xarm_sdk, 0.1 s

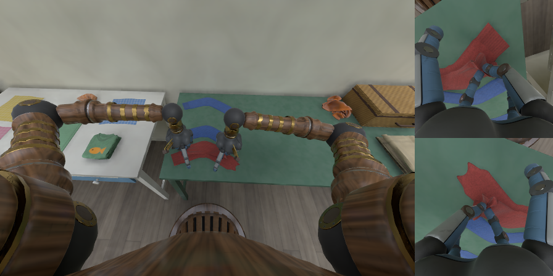R 468 -101 862, 0 0 -100, 53 85 0, 0, tips 0 -5 180, 116 0 177, 0 14 180, -116 0 177. L 494 140 862, 0 0 -100, -35 94 0, 1, tips 0 9 179, 116 0 177, 0 -12 179, -116 0 177. Base. Head 0 56. Camera 107 1 1547, 55 0 -83, 1 -100 0
right.set_servo_cartesian([467.7, -101.2, 862.0, 179.9, 0.1, 147.7])
right.set_gripper_position(0)
right.move_thumb(0.0, -5.1, 180.3)
right.move_index(115.7, 0.0, 176.8)
right.move_middle(-0.1, 14.1, 180.0)
right.move_ring(-115.6, 0.1, 177.3)
left.set_servo_cartesian([493.6, 140.3, 862.1, -179.7, 0.0, -159.7])
left.set_gripper_position(4)
left.move_thumb(0.0, 8.8, 179.2)
left.move_index(115.7, -0.1, 177.0)
left.move_middle(-0.2, -11.7, 179.1)
left.move_ring(-115.9, -0.3, 176.9)
base.move(0.0, 0.0, 0.0)
head.move(0.3, 56.1)

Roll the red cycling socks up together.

right.set_servo_cartesian([451.5, -100.7, 839.2, 180.0, -0.1, 147.7])
right.set_gripper_position(1)
right.move_thumb(0.0, 7.8, 172.9)
right.move_index(115.6, 0.0, 176.9)
right.move_middle(-0.1, -4.2, 169.4)
right.move_ring(-115.5, 0.1, 177.4)
left.set_servo_cartesian([477.0, 141.5, 838.8, -179.8, -0.1, -159.6])
left.set_gripper_position(0)
left.move_thumb(0.0, -3.1, 172.4)
left.move_index(115.3, -0.1, 176.6)
left.move_middle(-0.1, 4.6, 169.2)
left.move_ring(-116.3, -0.3, 176.7)
base.move(0.0, -0.1, 0.0)
